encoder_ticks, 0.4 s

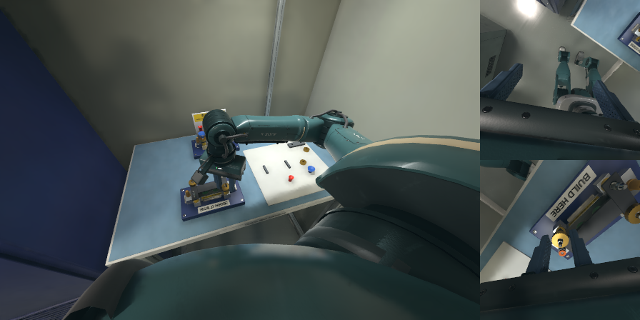R joints 62 48 -67 126 -104 102 124, 356 -171 76, 0 -1 -100, 78 62 0, 30. L joints 148 56 -109 121 -48 99 -116, 300 217 337, 0 0 -100, 0 -100 0, 110. Torso joints 452. Base. Head -34 46. Camera 96 -46 478, 58 -40 -71, -57 -82 0
2758,2590,1283,3478,862,3211,3464,30,3731,2679,805,3428,1503,3179,727,110,452,0,0,2048,1656,2566

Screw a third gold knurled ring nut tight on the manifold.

2762,2589,1286,3479,868,3215,3462,33,3731,2679,805,3428,1503,3179,727,110,452,0,0,2048,1658,2565
